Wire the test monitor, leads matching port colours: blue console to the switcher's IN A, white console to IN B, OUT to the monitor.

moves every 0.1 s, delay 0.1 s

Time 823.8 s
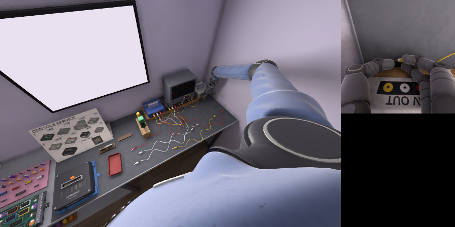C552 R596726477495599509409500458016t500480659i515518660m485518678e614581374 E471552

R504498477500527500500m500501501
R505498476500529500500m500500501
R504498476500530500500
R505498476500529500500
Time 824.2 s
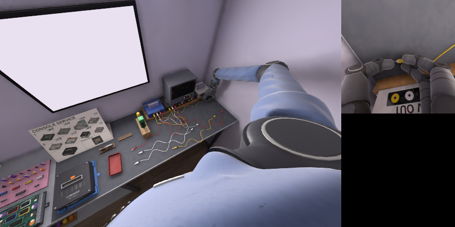C552 R598726469500599511400501494016t500480659i515518660m485519678e623580369 E471552

R505498477500528500500
R504498481500524500500
R503497486500519500500m500500499
R501490491500513500500
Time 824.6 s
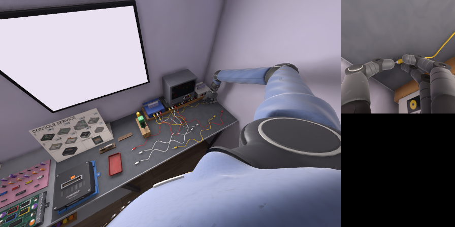C552 R600726460504599510406500535016t500480659i515518660m485519679e630580364 E471552

R500484496500510500500
R499486500499514500500
R498494500499521500500e489504507
R497498501500527500500e487507508
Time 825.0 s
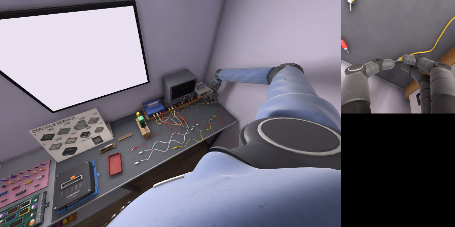C552 R600722458506599509416500554016t500480659i515518660m485518678e632579363 E471552

R498499501500530500500
R498499501500532500500
R498498501500532499500
R498497501500532499500
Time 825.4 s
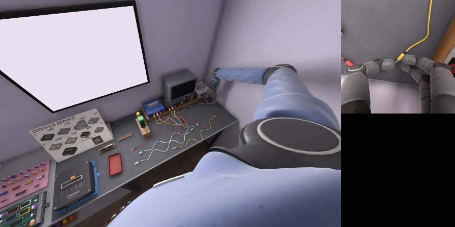C552 R600722459509599505447500585016t500480659i515518660m485519678e628582365 E471552

R497498500500531500500
R498498500500527500500
R499498500500523499500e485508508
R499498500500517499500
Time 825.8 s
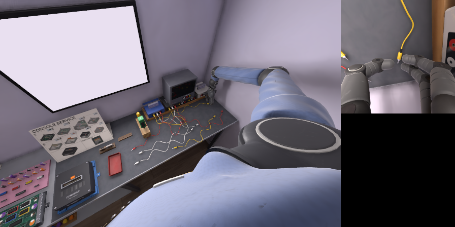C552 R599722459510599500490501600016t500480659i515518660m485519678e624585367 E471552

R498498500501511500500
R500498499501506500500
hold
hold
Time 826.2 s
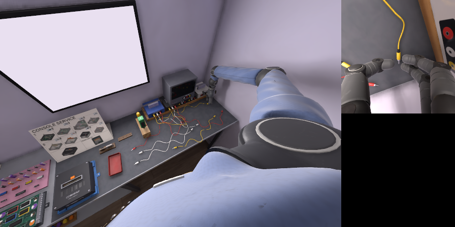C552 R599722460510599499509500600016t500480659i515518660m485519678e623586368 E471552

hold
R496502499504497500500m500520488
R493507499508495501500m500516483
R492508498509494501500
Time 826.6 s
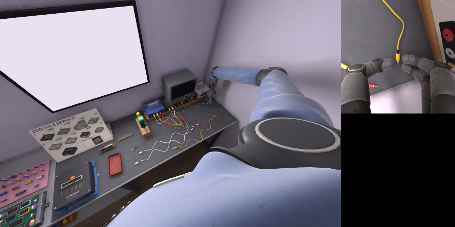C552 R598723460510599503507496600020t500480659i515518660m485525672e624586367 E471552

R492508498509494501500m500500492
R495507499506496501500m500492498
R497507499m500489499
R499506499t500500499m500499499
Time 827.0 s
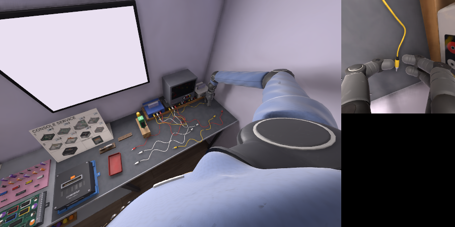C552 R595728461509599513500487599021t500480659i515518660m485528661e629586363 E471552

R499505498t500504498i500497499m500500499
R500503498t500501500i500501500m500496500
R500501498t500500501i500501500m500495500
R500500498t500498501
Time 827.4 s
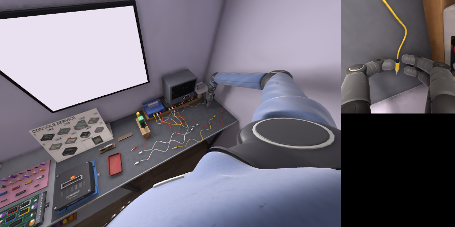C552 R595730460509599513500487599017t500482658i515518660m485524660e628588363 E471552

Rt500499500i500499500m500499500
Rt500503498i500496499m500497499
Rt500507496i500493497m500495497
Rt500503500i500496500m500496500
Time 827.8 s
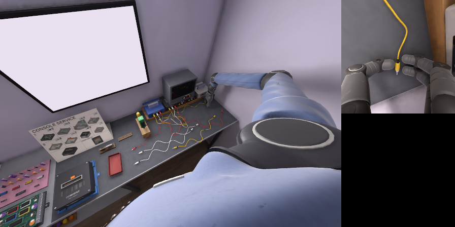C552 R595731460508599513500487599014t500482658i515517660m485521660e628588363 E471552

R500497499500499500500t500502502i500496501m500496501
Rt500501503i500497502
R500498498500499500500t500502501i500496501m500496501
R500498498500498500500t500504500i500495500m500495500
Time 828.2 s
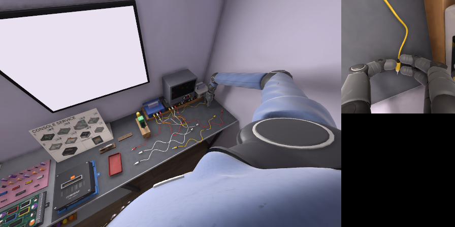C552 R596730460508599513499487599006t500486659i515512660m485516660e628588363 E471552

Rt500501500i500499500m500495500
R500498499500498500500t500503498i500497498m500497499
Ri500496498
Rm500498498
